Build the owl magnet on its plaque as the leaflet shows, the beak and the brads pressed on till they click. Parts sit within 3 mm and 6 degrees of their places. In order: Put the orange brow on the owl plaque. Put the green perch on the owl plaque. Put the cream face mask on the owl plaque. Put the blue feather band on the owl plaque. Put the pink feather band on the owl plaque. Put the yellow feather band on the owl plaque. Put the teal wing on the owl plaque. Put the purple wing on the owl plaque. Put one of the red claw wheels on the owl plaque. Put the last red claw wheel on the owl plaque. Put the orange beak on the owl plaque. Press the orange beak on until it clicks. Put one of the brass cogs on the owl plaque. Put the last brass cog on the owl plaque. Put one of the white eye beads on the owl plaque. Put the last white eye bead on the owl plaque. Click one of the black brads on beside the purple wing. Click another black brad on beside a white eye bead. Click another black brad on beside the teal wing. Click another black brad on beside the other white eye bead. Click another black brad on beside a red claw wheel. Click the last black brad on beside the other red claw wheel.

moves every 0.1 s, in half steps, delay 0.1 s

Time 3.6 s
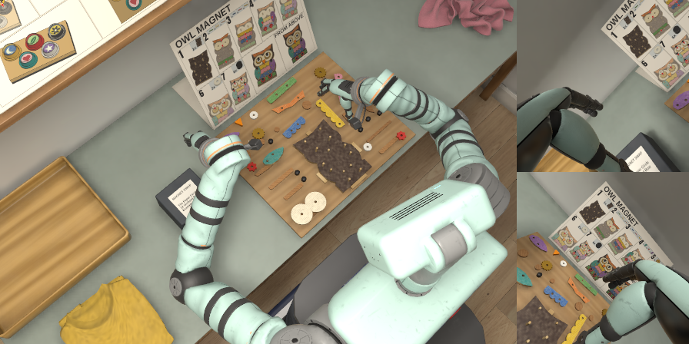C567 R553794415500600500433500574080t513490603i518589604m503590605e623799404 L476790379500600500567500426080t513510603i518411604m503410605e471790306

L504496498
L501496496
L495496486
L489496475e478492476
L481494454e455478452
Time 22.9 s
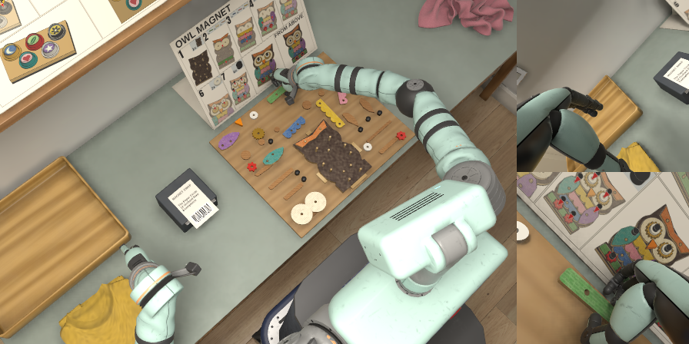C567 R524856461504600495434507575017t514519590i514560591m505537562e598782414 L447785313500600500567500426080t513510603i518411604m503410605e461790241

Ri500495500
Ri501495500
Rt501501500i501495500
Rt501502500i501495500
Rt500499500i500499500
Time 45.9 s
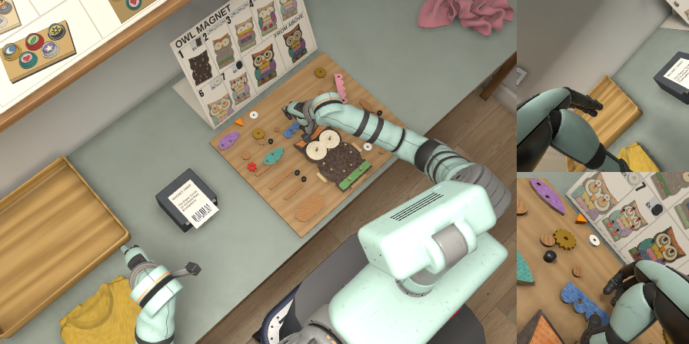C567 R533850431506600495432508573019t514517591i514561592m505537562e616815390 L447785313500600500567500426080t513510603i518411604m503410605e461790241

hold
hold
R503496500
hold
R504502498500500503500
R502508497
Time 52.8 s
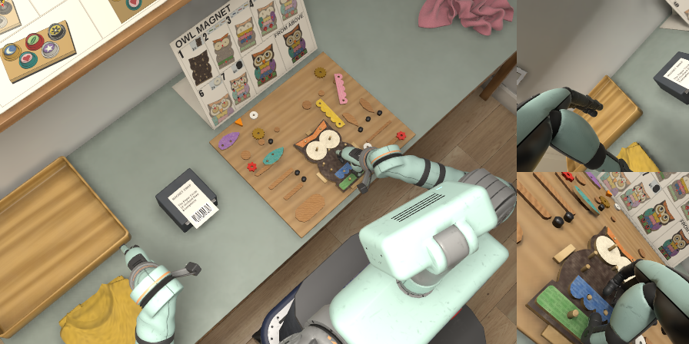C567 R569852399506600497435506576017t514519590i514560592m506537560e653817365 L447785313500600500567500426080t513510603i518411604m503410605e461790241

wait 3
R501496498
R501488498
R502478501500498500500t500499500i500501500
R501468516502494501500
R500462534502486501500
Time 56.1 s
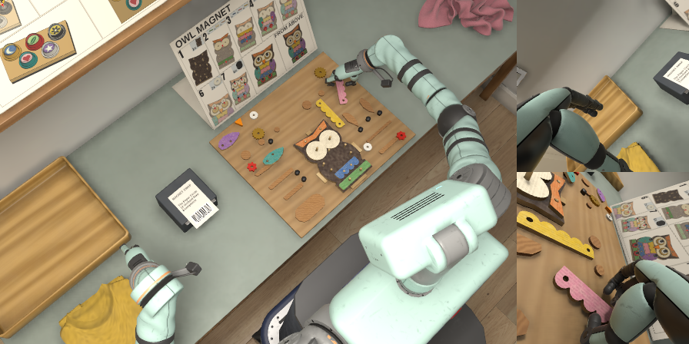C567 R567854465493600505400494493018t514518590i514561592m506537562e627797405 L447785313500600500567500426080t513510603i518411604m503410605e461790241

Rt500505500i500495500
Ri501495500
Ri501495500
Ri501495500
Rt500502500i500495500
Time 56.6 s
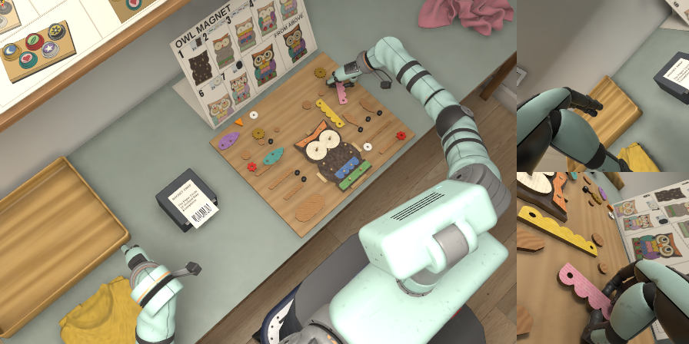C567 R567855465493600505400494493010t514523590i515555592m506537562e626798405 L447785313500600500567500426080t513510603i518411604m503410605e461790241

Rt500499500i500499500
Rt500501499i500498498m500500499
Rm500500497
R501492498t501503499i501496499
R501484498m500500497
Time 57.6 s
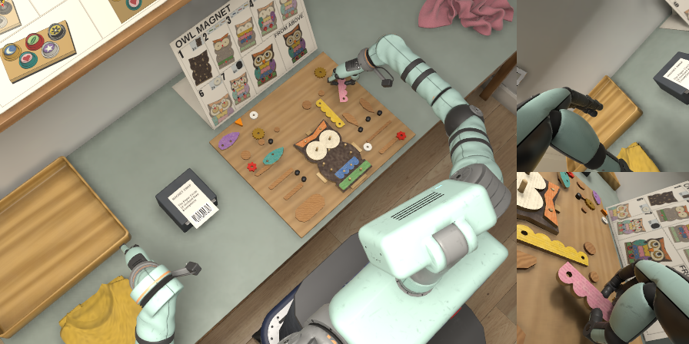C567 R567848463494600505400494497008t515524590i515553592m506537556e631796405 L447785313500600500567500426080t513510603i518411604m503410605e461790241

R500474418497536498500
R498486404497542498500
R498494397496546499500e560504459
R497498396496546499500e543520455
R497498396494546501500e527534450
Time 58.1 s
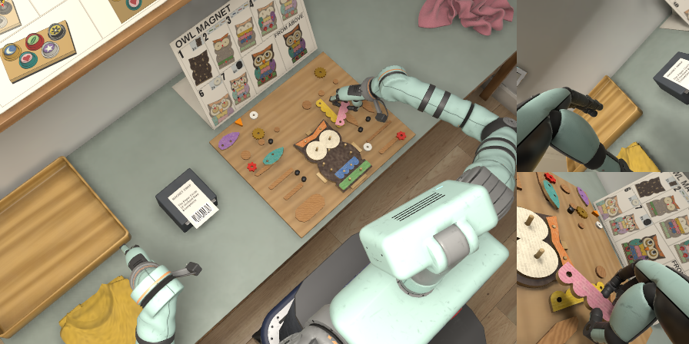C567 R567844439499600505406497535008t515524590i515553592m506537556e652795395 L447785313500600500567500426080t513510603i518411604m503410605e461790241

R497496399494546501500e513546445
R498498404496544499500e500554443
R498500414496540499500
R500502426496536499500
R500510443497528500500
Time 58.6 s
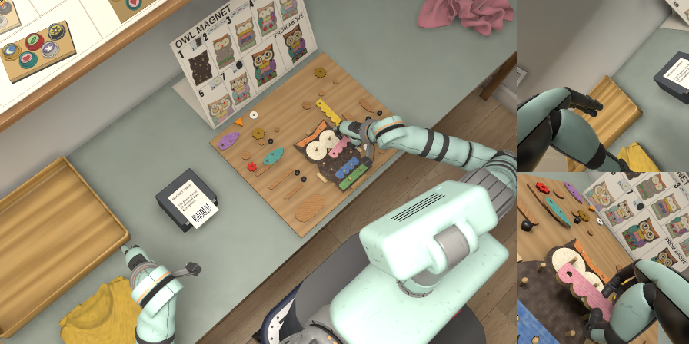C567 R566844413500600501429499570008t515524590i515553592m506537556e655807380 L447785313500600500567500426080t513510603i518411604m503410605e461790241

R500520460498518499500
R501522478498508499500
R502518491498502499500
hold
R503502500
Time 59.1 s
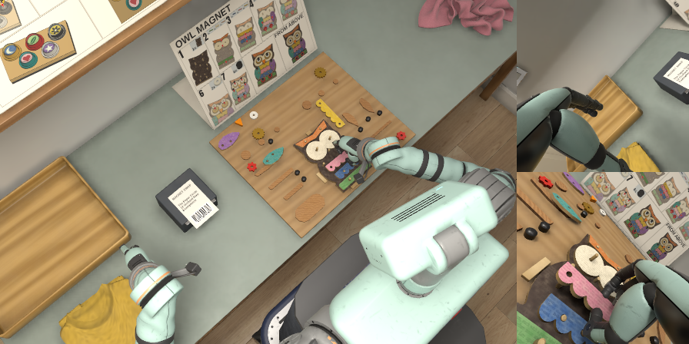C567 R566849405500600500437500578008t515524590i515553592m506537556e653815371 L447785313500600500567500426080t513510603i518411604m503410605e461790241

hold
hold
R500500500502498504500
R502502501502494507500
R504504501501494508500
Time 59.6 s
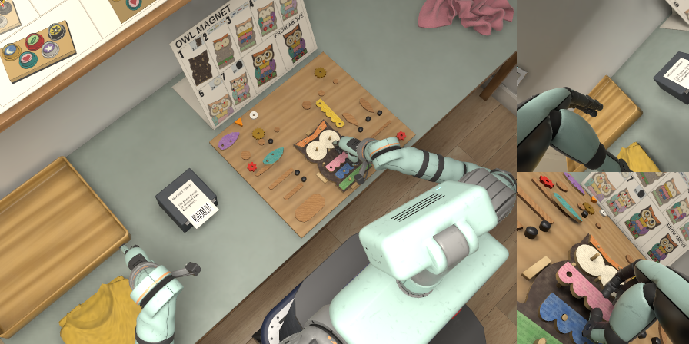C567 R566849405499600501436499577008t515524590i515553592m506537556e653814370 L447785313500600500567500426080t513510603i518411604m503410605e461790241

R503504500501494506500
R502504501500496503500
R503506500
R501504498
hold
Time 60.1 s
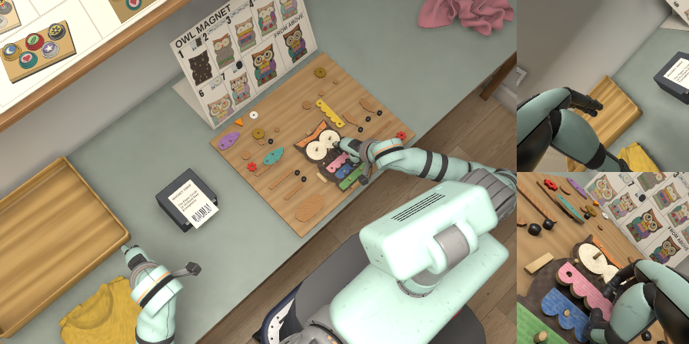C567 R566851406495600501434496575008t515524590i515553592m506537556e656813370 L447785313500600500567500426080t513510603i518411604m503410605e461790241

hold
hold
Rt499501500i500498499
Rt499500500i500499500
Rt500499500i500501500
Rt500498500i500502500
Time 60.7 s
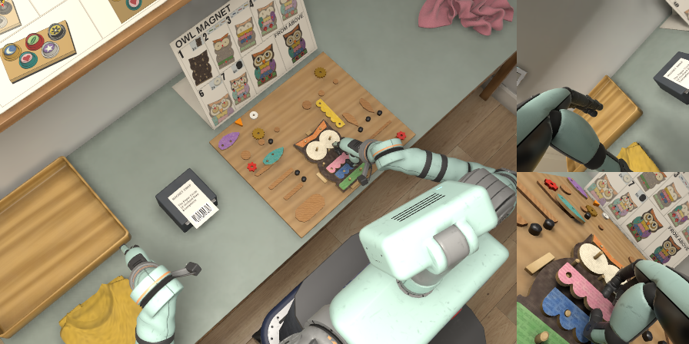C567 R566852406495600501434496575009t514523591i515553592m506537556e656813370 L447785313500600500567500426080t513510603i518411604m503410605e461790241

Rt500497500i500502499
Rt500496501i500503500
Rt499496500i499505500m500500502
Rt500499500i499504500m500500504
Rm500500505
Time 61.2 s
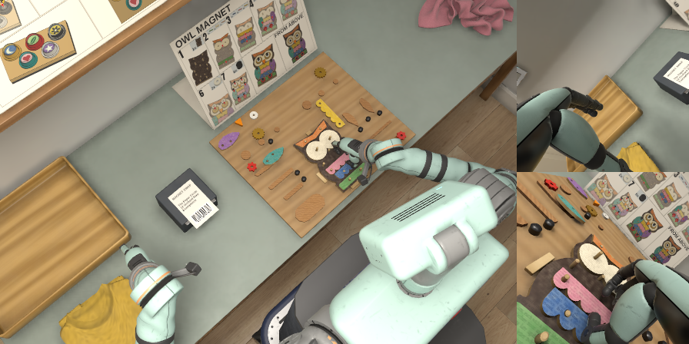C567 R566852406495600501434496575016t514519591i514558592m506537557e656813370 L447785313500600500567500426080t513510603i518411604m503410605e461790241

hold
Rm500500503
hold
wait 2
R501492498
R501484498
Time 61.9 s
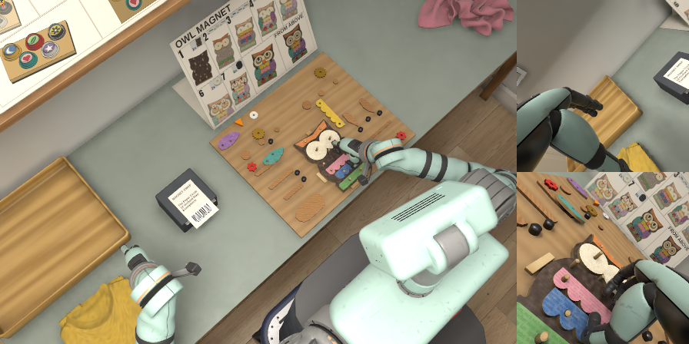C567 R566852406495600501434496575016t514519591i514559592m506536562e656813370 L447785313500600500567500426080t513510603i518411604m503410605e461790241

R502476504500496500500t500498499i500502499
R499466512500488500500
R494468525498472499500i500501500
R491482543498454496500
R487490555498438496500
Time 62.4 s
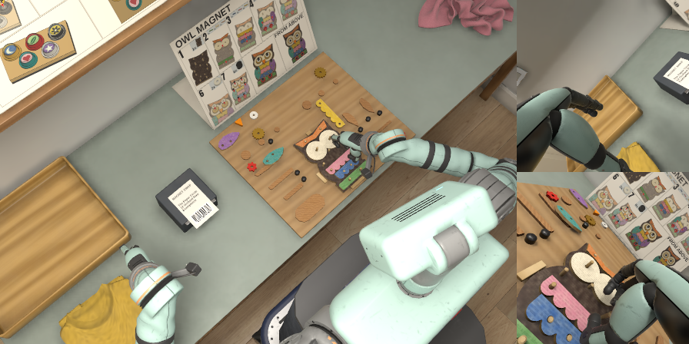C567 R565845409496600500426497567018t514518590i514561591m506536562e657808377 L447785313500600500567500426080t513510603i518411604m503410605e461790241

R486494564498430496500
R485496571499428494500e466434580
R487494572501426496500e449462562
R486494569501426496500e436484550
R484494565501430496500
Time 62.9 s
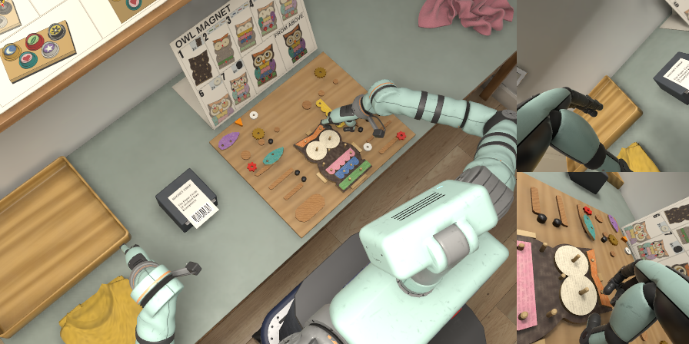C567 R561845426503600499400503507018t514517590i514561592m506536562e650790400 L447785313500600500567500426080t513510603i518411604m503410605e461790241

R485496558502434497500
R486502549502442497500
R490510537502454497500
R493520527504468498500
R495522516503480500500
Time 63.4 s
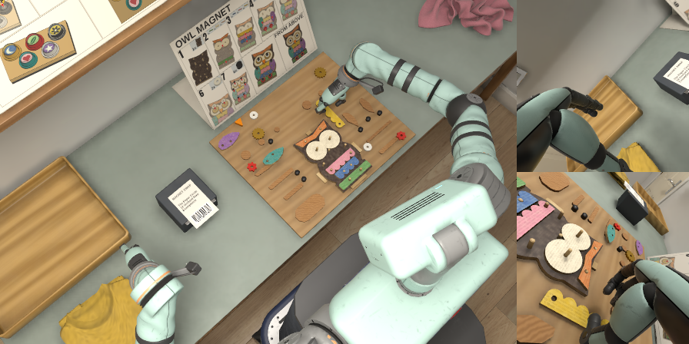C567 R558846442506600502413506451018t514517590i514561592m506536562e629790409 L447785313500600500567500426080t513510603i518411604m503410605e461790241

R501520506
R503512500503498500500
hold
R501498498
R501496498500500500500
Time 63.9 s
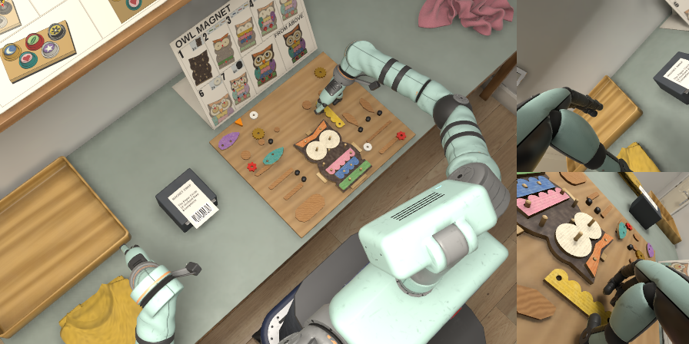C567 R557851445505600504418507443018t514517590i514561592m506536562e623792409 L447785313500600500567500426080t513510603i518411604m503410605e461790241

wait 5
R500496497
hold
hold
hold
R503502500
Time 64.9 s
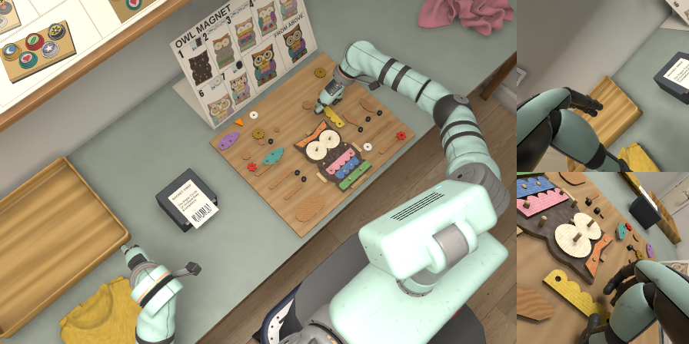C567 R557851444505600504418507443018t514517590i514561592m506536562e623792409 L447785313500600500567500426080t513510603i518411604m503410605e462790241

R503508500501498498500
R501514498
R501518498
R502518497
R501512498t499502501i500497500
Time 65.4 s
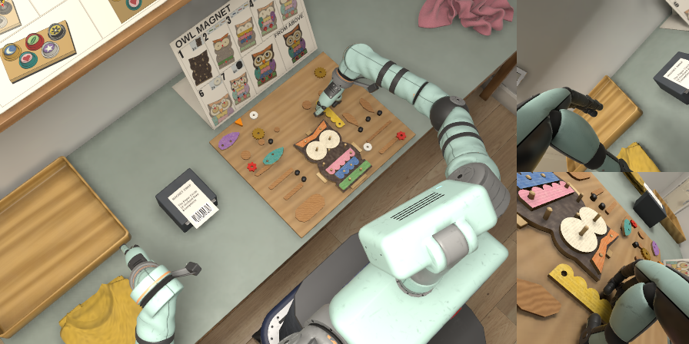C567 R557855444506600504419507442018t514517590i514561592m506536562e622793409 L447785313500600500567500426080t513510603i518411604m503410605e462790241

R501504498t500505501i501495500
R503502500500500500500
Ri500495501
Rt500502500i500496501
Rt500502499i500496500
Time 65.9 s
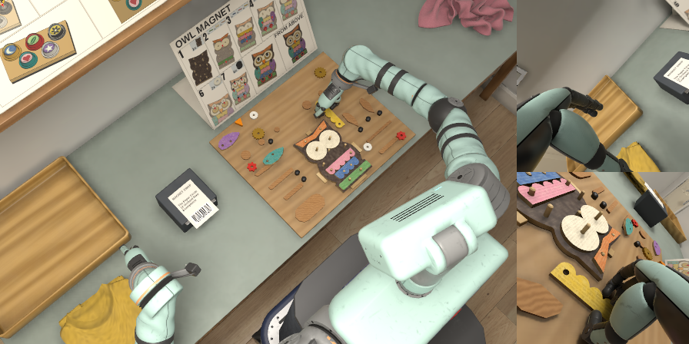C567 R557856444506600504419507442011t514522591i514556591m506536562e621794408 L447785313500600500567500426080t513510603i518411604m503410605e462790241

Rt500502499i500495500
Rt500503499
Rt500499500i500499500
Rt500501499i500498499m500500498
Rm500500497
R503494500t500502499i500497499
R503486500m500500497
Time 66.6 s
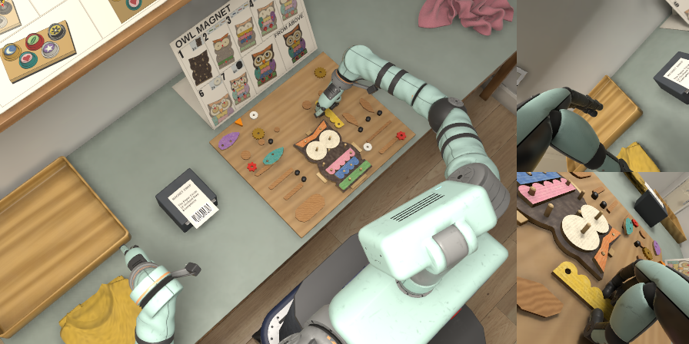C567 R557856444506600504419507442009t514524590i515554591m506537561e621794408 L447785313500600500567500426080t513510603i518411604m503410605e461790241

R503478500m500500497
R502470494500496500500t501502500
R502460484501484498500m500500498
R502454474501470498500
R501462461502456497500i500497500
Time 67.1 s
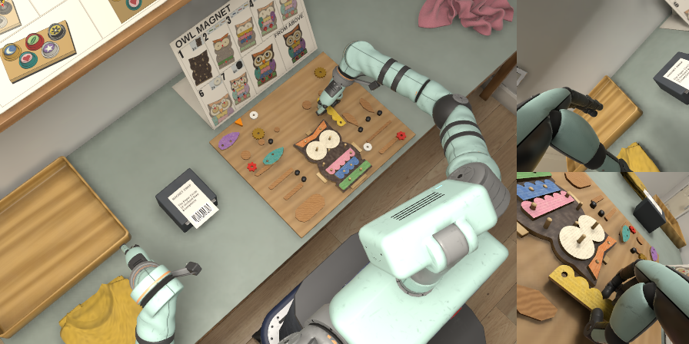C567 R557850443506600505422508438008t514524590i515553591m506537557e623791409 L447785313500600500567500426080t513510603i518411604m503410605e462790241

R501476454502446497500t500503499
R501488451502442497500
R501494451504442498500
R502498450504442498500
R502498450504442498500
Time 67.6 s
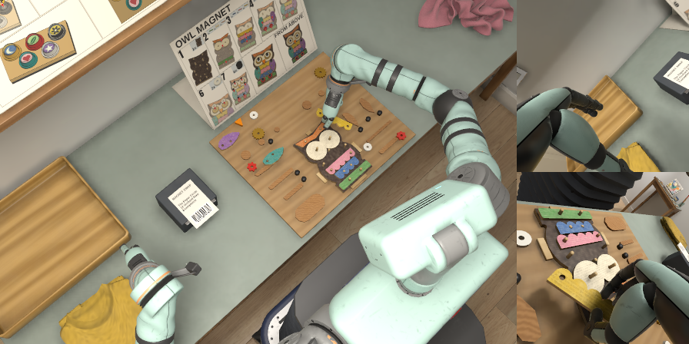C567 R557844431504599512461512409008t514524591i515553592m506537556e622789411 L447785313500600500567500426080t513510603i518411604m503410605e461790241

R502498450504442498500
R504498451504442498500
R504498451504442498500
R503498452504444501500
R503498452503444502500
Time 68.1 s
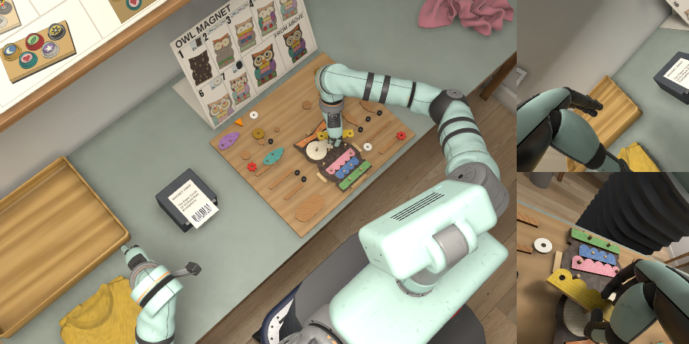C567 R557844418498598517516518403008t514524591i515553592m506537556e620789411 L447785313500600500567500426080t513510603i518411604m503410605e461790241

R504498454503446502500
R504502461503454500500
R502506470502464501500
R501510481502478501500
R502512491500490500500
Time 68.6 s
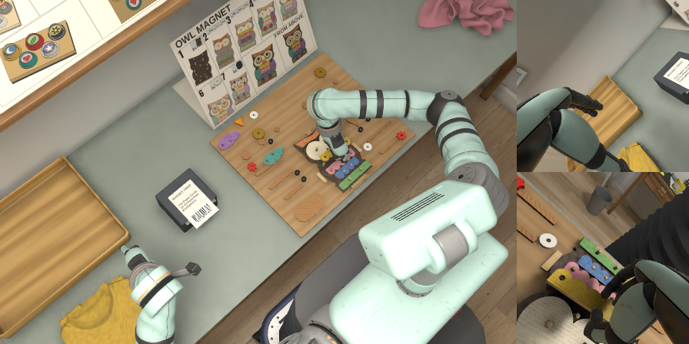C567 R558845407487598517558522421008t514524591i515553592m506537556e618791410 L447785313500600500567500426080t513510603i518411604m503410605e461790241

R502506497
hold
hold
R501498498
hold
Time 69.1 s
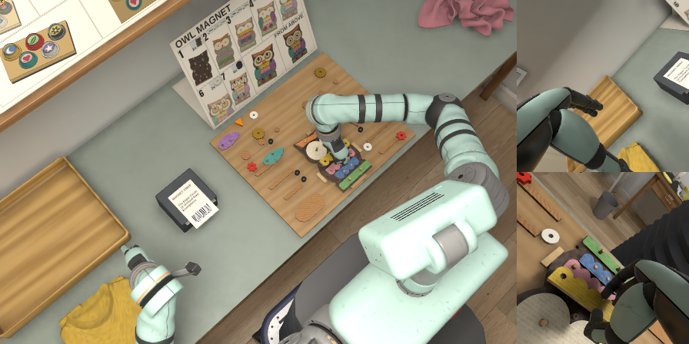C567 R558847406487598517561521424008t514524590i515553592m506537556e618792410 L447785313500600500567500426080t513510603i518411604m503410605e461790241

hold
R502498501501500496500t501502499
R502498501501502488500
R500498500502502484500m500500501
R500500500501502481500
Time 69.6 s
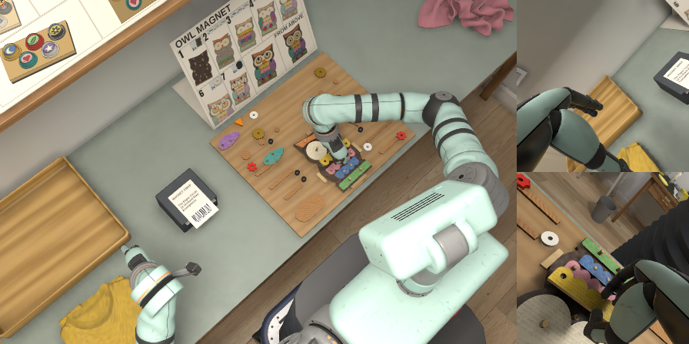C567 R558848406493598517562518424008t515524590i515553592m506537556e616791410 L447785313500600500567500426080t513510603i518411604m503410605e461790241

R500502500501502486500
R500504500500502493500
R501504498
R501506498
R501504498500500500500
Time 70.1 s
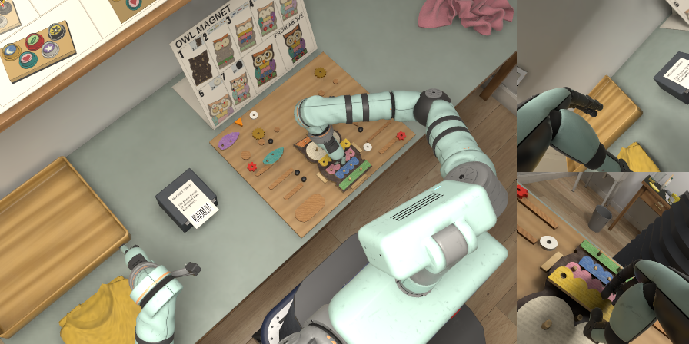C567 R558850406502598518562513423008t515524590i515553592m506537557e610790411 L447785313500600500567500426080t513510603i518411604m503410605e461790241

hold
hold
R503492500
R503488500
R501488498
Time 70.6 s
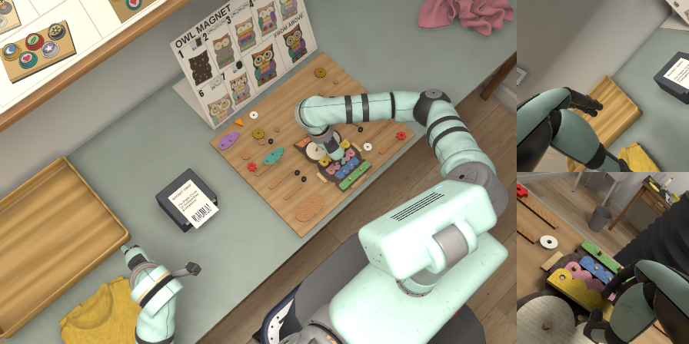C567 R558849406502598518562513423008t515524590i515553592m506537557e610790411 L447785313500600500567500426080t513510603i518411604m503410605e462790241

R501488498
hold
hold
hold
R501496498501498496500
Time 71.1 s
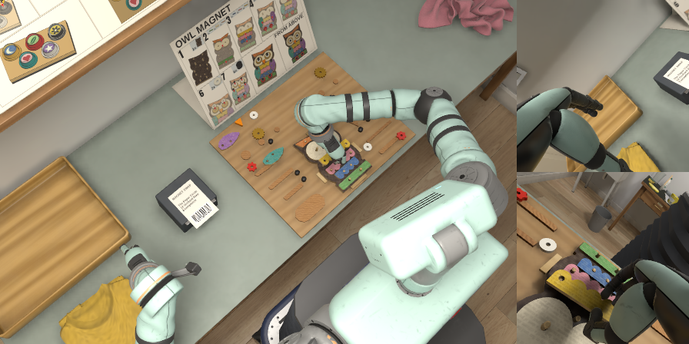C567 R558848406502598518562513423008t515524590i515553592m506537557e610788412 L447785313500600500567500426080t513510603i518411604m503410605e462790241

R501498498504498491500
R500498497508500489500
R500498497508498486500
R501500498507498488500
R501504498505500494500
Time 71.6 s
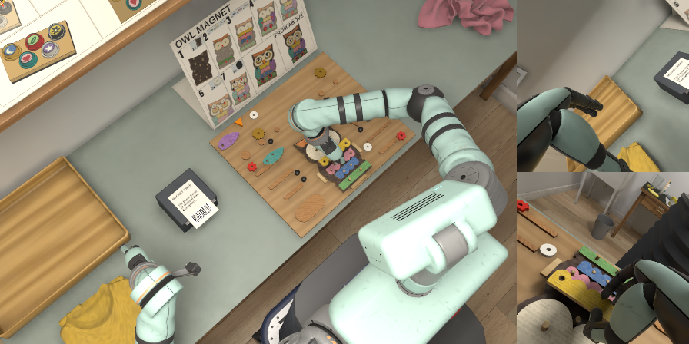C567 R558848406512597523565510424008t515524590i515553592m506537557e606786412 L447785313500600500567500426080t513510603i518411604m503410605e461790241

R501506498
R503506500e498514493
R503502500
hold
hold
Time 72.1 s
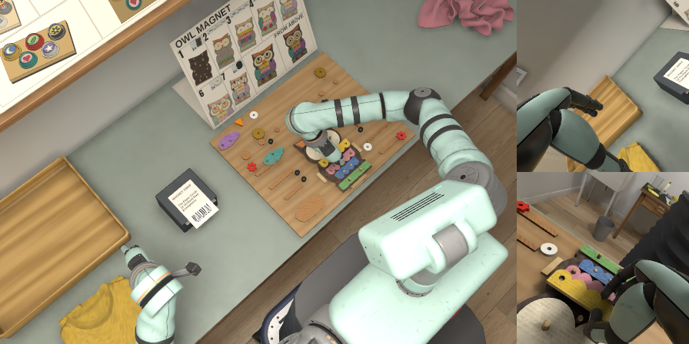C567 R558850406513596524565510424008t515524590i515553592m506537557e604788412 L447785313500600500567500426080t513510603i518411604m503410605e461790241

R501502498498500499500
R503506500
R503508500498500499500
R501506498496500499500t499501500i500498499
Rt500501500i500499500
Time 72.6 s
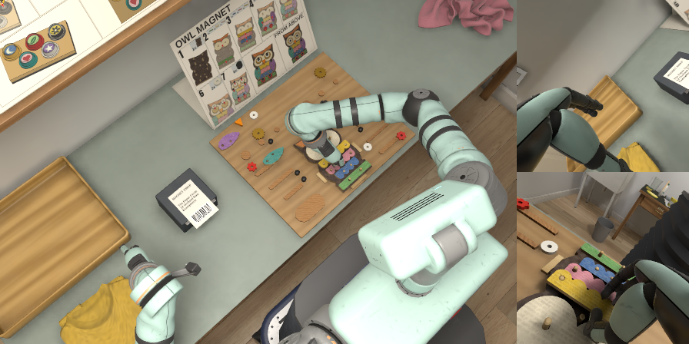C567 R558851406514596522565508424008t515524590i515553592m506537557e604789411 L447785313500600500567500426080t513510603i518411604m503410605e461790241

Rt500499500i500501500
R503498500t500499500i500502500
Rt500498500i500503500
Rt499495500i499506500m500500502
Rt499496500m500500504
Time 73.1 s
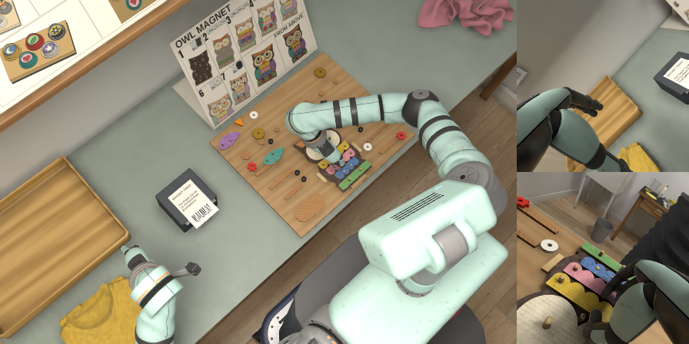C567 R558852406514597521565507424011t515522591i515555592m506537557e604789411 L447785313500600500567500426080t513510603i518411604m503410605e461790241

hold
Rm500500503
hold
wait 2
R501496498
R501488498
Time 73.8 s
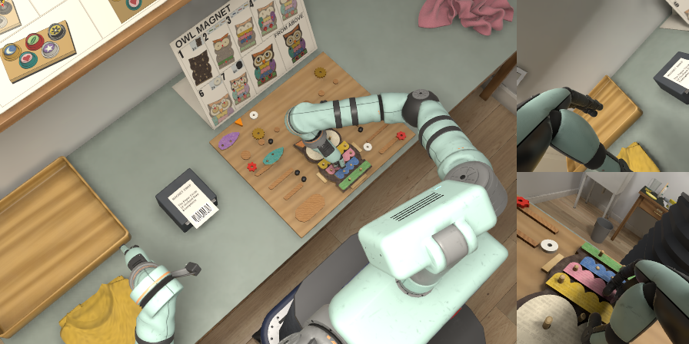C567 R558852406514597521565507424016t514519591i514560592m506536562e604789411 L447785313500600500567500426080t513510603i518411604m503410605e461790241

R500478500t500498500i500502500
R494468501500508500500t499493500i499508499
R484462501499518502500t498492500i499508499
R468468499495536504500
R453478500492554507500t500497500
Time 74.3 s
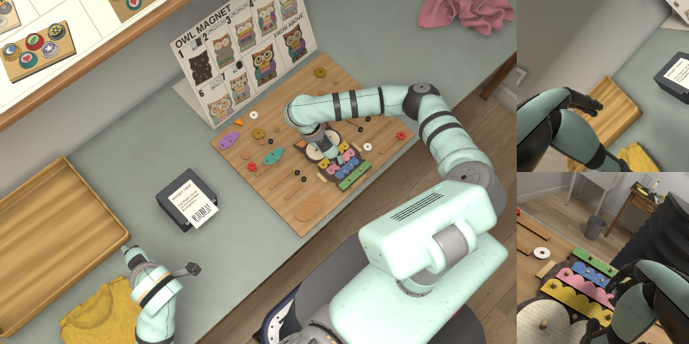C567 R555845406515597519556507418027t512512591i513567591m506536562e603785413 L447785313500600500567500426080t513510603i518411604m503410605e461790241

R443486500493566510500i500501500
R439494502493572512500
R437498501495574514500
R436498500497574515500
R437498501499574514500
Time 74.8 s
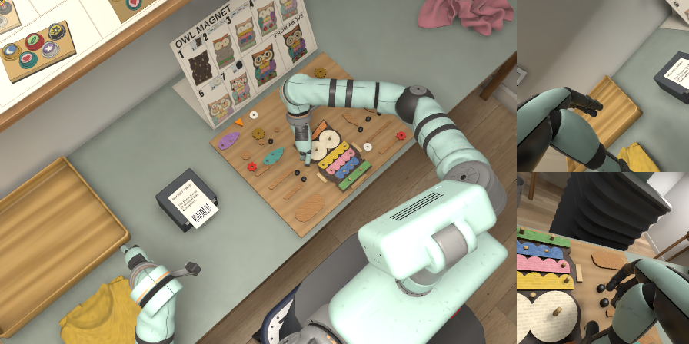C567 R538843406514599503494504400029t513510591i513568591m506536562e599786412 L447785313500600500567500426080t513510603i518411604m503410605e461790241

R441498499499572514500e515530486
R447496498502564514500
R454498499503556512500
R464498498503544510500
R473498500502534507500
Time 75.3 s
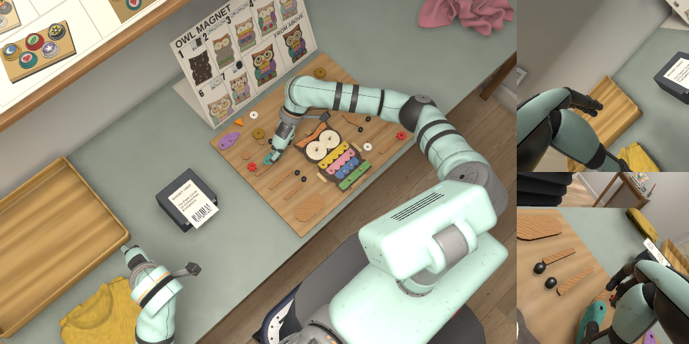C567 R522843406503600498438501422029t513510591i513568591m506536562e603792409 L447785313500600500567500426080t513510603i518411604m503410605e462790241

R483498500502524507500
R491498498502514504500
R497498498
hold
hold
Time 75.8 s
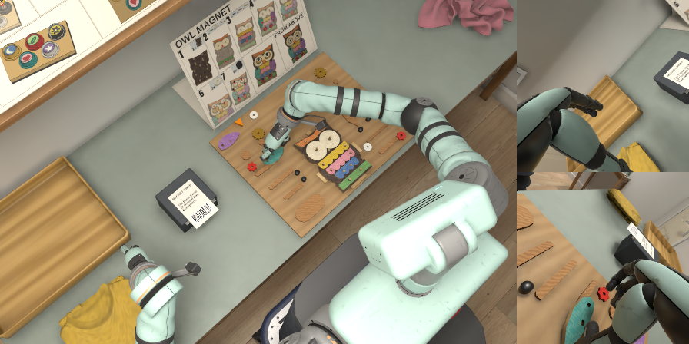C567 R518843406500600500426500433029t513510591i513568591m506536562e604794408 L447785313500600500567500426080t513510603i518411604m503410605e462790241

hold
R503494500 L503502500e490464466
Re502508507 L503512500e484426434
Re502514511 L501520498e488418435
Re502518514 L501524498e495426446
Re501520518 L501528498e500436460
